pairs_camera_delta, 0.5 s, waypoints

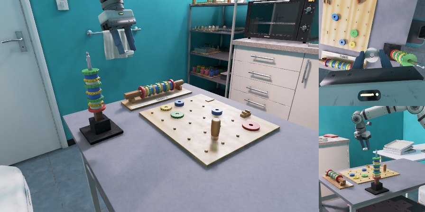R -108 -192 690, 30 93 20, -65 35 -68, 40. Base. Camera 389, -4 -91 -42

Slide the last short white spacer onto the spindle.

position x=-94 y=-2 z=-68 rotation rx=-0.3 ry=-4.1 rz=-1.7 grip=-10 | base forward=+0 left=+0 turn_left=+0.0
